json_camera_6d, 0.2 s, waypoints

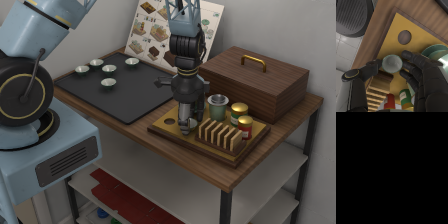R 64 30 1352, 4 81 59, 23 -58 78, 53, tips 0 -38 176, 30 33 177, 0 38 178, -30 34 178. Base. Camera 838, -3 -83 -56
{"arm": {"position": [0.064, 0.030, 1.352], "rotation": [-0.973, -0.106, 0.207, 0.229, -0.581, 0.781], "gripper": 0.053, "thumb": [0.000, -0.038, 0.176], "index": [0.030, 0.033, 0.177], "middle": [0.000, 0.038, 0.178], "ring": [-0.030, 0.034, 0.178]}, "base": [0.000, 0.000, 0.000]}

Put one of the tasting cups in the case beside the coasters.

{"arm": {"position": [0.064, 0.029, 1.352], "rotation": [-0.973, -0.106, 0.207, 0.229, -0.581, 0.781], "gripper": 0.058, "thumb": [0.000, -0.041, 0.176], "index": [0.030, 0.035, 0.177], "middle": [0.000, 0.040, 0.179], "ring": [-0.030, 0.036, 0.178]}, "base": [0.001, 0.000, 0.000]}
